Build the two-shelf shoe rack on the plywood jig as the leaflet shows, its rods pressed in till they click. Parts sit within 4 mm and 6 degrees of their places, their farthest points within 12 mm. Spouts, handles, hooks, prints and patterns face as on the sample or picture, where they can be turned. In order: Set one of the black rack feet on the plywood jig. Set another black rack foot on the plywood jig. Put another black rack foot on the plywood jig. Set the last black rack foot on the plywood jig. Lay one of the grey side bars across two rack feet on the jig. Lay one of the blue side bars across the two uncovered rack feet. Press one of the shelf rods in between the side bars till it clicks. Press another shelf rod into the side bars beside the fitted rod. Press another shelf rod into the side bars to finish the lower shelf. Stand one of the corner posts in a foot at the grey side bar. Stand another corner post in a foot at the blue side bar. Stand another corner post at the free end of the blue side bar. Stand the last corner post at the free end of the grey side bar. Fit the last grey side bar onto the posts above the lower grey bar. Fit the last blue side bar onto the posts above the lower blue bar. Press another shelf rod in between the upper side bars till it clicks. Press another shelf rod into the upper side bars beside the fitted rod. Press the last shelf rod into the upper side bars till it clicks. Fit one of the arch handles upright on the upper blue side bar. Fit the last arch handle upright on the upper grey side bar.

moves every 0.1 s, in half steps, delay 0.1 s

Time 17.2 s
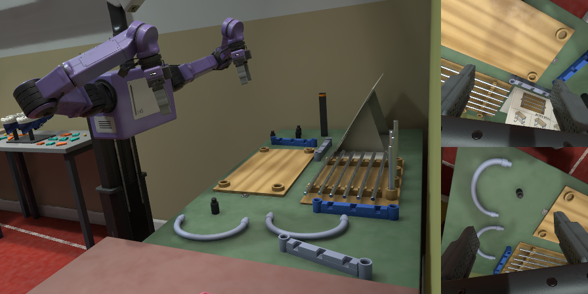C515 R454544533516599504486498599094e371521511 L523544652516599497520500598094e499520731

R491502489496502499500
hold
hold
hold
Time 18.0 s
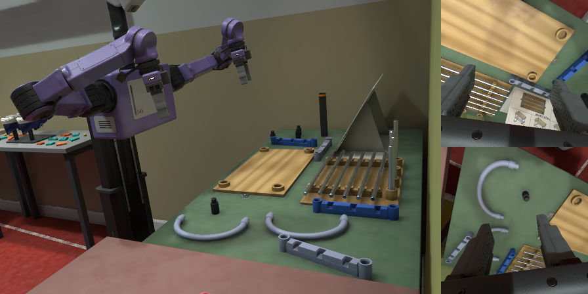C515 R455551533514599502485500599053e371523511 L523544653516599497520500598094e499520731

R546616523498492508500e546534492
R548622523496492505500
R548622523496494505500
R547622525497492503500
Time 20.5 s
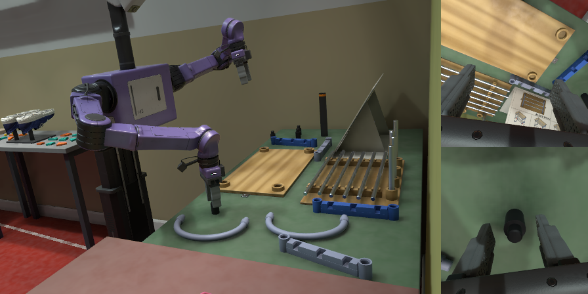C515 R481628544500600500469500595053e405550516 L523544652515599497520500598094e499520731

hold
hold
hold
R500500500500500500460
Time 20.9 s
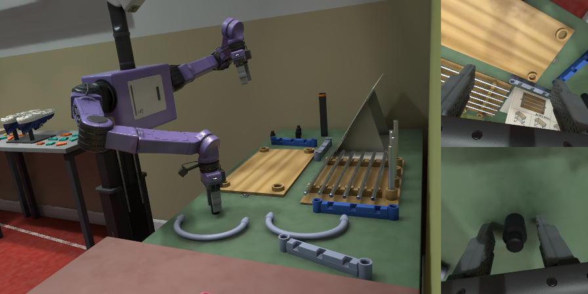C515 R481631544500600500469500595053e406551516 L523544652516599497520500598094e499520731

R500500500500500500460
R500500500500500500460
hold
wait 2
R500482508e500500500
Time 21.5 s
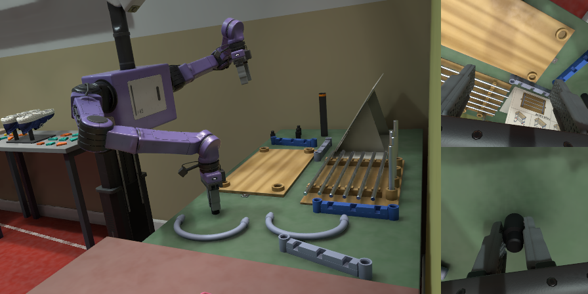C515 R481631544500600500469500595025e406551516 L523544653516599497520500598094e499520731

R501464521
R503450551
R503446582498498499500
R508446608e547482517
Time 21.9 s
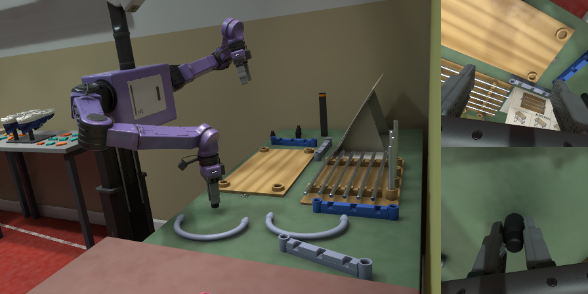C515 R481625549500600500469500595025e406550516 L523544652516599497520500598094e499520731

R511450625e563484528
R517458633e576488540
R521470636e580490547
R524488639e587500561
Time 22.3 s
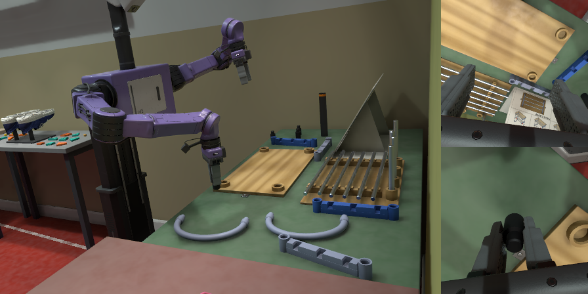C515 R483617570500600499468501595025e415547520 L523544653516599497520500598094e499520731

R525504635e583512568
R522518616502500501500
R516524592
R511518557
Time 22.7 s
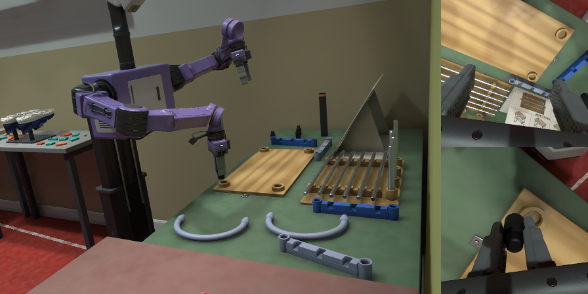C515 R487618591500600499468501595025e429547530 L523544653516599497520500598094e499520731

hold
hold
hold
hold
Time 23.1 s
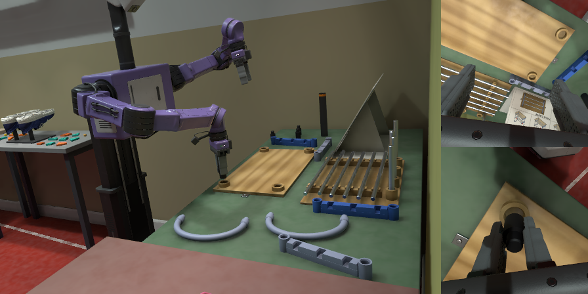C515 R488620596500600500468500595025e434549535 L523544652516599497520500598094e499520731

hold
R500514500502500501500
R500526500
R498534499e498524506
R498532499e498522506
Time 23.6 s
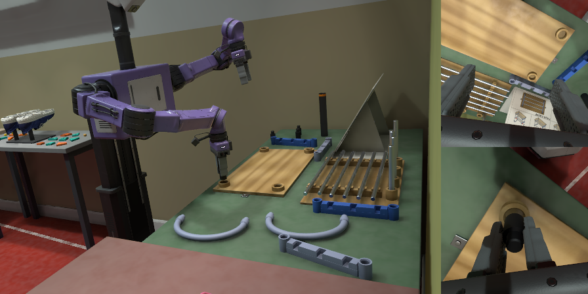C515 R488623596499600500468499595025e433550535 L523544653516599497520500598094e499520731

R500530500e495522503
R500528500
R500520500
hold
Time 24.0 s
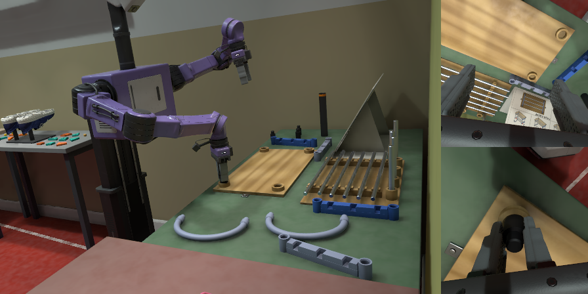C515 R488627596499600500468499595025e433553536 L523544653516599497520500598094e499520731

hold
hold
hold
R498504499500500500518
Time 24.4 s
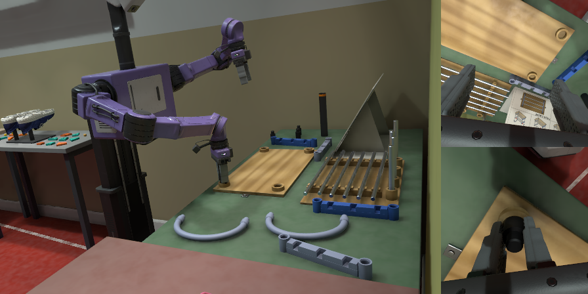C515 R488628596500600500468500595025e433554536 L523544653516599497520500598094e499520731

hold
hold
hold
R500482500 L501506511501500502460
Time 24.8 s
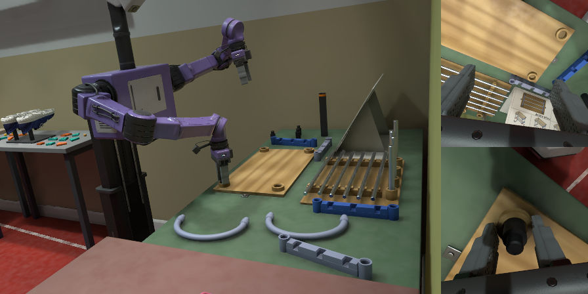C515 R488629596500600500468500595043e433554536 L523544653515599497520500598094e499520731

R502452501 L506522531501500504460
R499430496501500498500e497462482 L516540556502500507461
R495424488501502496500e487462474 L524558579502500507500
R483422472502504494540e470462459 L528568595502500507500
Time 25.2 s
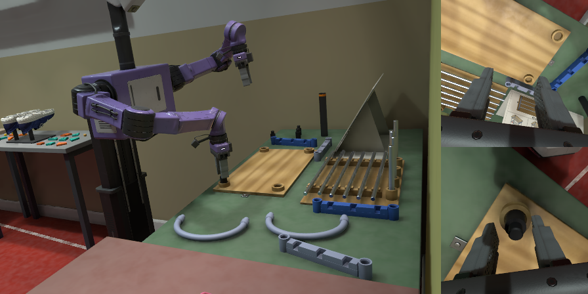C515 R488621596501600501468500595043e433550535 L524548658513599497520500598053e497523734

R471414453503506490540e453456446 L530574602502500507500
R462406436501508490536e435450435 L532574602502500507500
R454400425501508488500 L534574603
R451396420501508488500 L534574603503500505500
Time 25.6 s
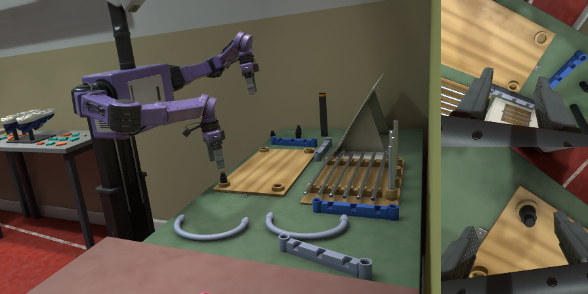C515 R483604586507600501472501596094e423541523 L531562677508600498520500598053e485531747

R452396418501508488500e401446438 L536576605
R452394416501508490500e396452447 L536576605501500504500
R451396414501510490500e392460456 L537576606501500504500
R451396414501510488500 L538574604
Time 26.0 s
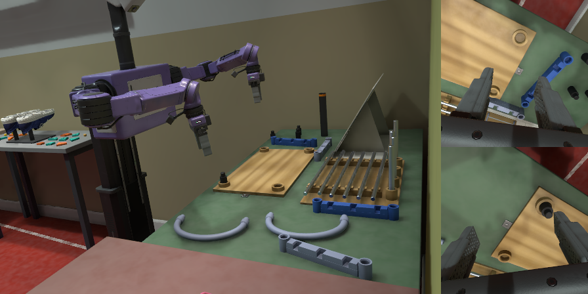C515 R474586573515599502477502597094e405532514 L537575695506600499520500598053e475535753

R451398412501510488500 L538576604501500502500
R452400410504508486500 L536576603501500502500
R453400408504508486500 L536576603
R455402407504508486500 L536578603501500502500
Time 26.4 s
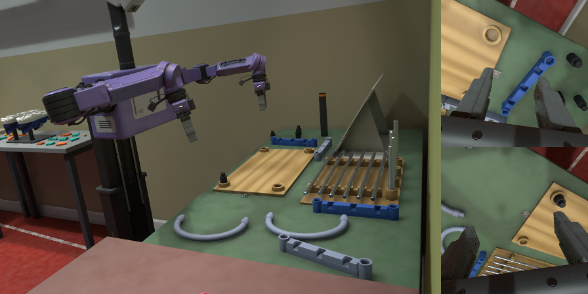C515 R466570558523597503482502598094e385527510 L543588712503600499520500598053e469537756

R456402405504508486500e395494504 L537578601
R456404403504508486500e404500509 L535580601
R456406403504508486500e414506512 L535580601502498501500
R460414410504510486500 L533580600
